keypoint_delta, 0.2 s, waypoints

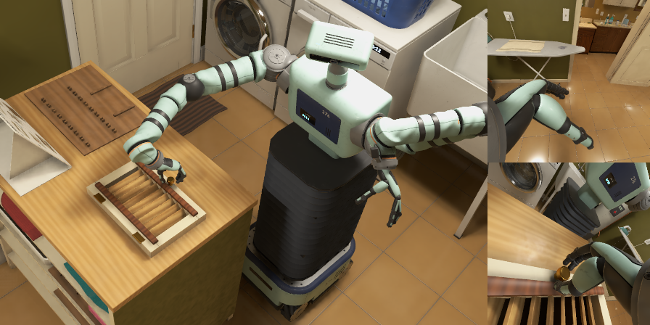R -98 1448 1215, 1 100 -1, 98 0 22, 32, tips 13 17 105, 20 62 105, 5 61 105. L 452 1150 898, -51 69 -51, -83 -25 50, 81, tips 13 10 103, 18 -89 104, 3 -89 105. Base. Camera 1505, 7 74 67, 100 -10 0

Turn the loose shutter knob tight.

R501500498512499484484500521t500500500i500501500m500500500 L500500500500500500500500500m500500500 B500500500
